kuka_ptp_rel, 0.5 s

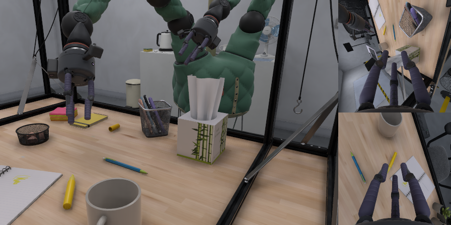R joints 40 41 6 68 34 23 43, 663 -610 158, 67 -4 -74, 65 -46 60, 34. L joints -47 -10 89 61 121 -6 -19, 422 -277 252, 46 -62 -63, -67 21 -71, 35. Torso joints 201. Camera 1249 -557 348, -92 25 -31, 25 97 2

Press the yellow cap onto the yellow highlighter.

R: PTP_REL {A1 -2.01, A2 19.41, A3 -5.74, A4 -18.29, A5 -24.03, A6 2.67, A7 12.63}
L: PTP_REL {A1 -6.00, A2 16.69, A3 -9.28, A4 -4.83, A5 -7.07, A6 -4.79, A7 -0.46}
